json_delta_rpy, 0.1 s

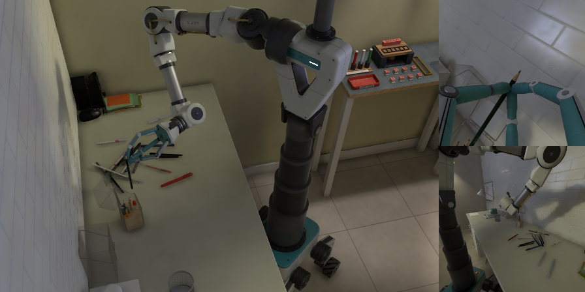R 503 -349 318, 100 -8 -2, -7 -100 2, 1, tips 0 -9 198, 5 3 199, -5 3 199. Base. Camera 1171 600 1554, -53 -44 -72, -65 76 0

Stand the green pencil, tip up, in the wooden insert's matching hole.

{"arm": {"position": {"x": 8.2, "y": -3.8, "z": -5.9}}}
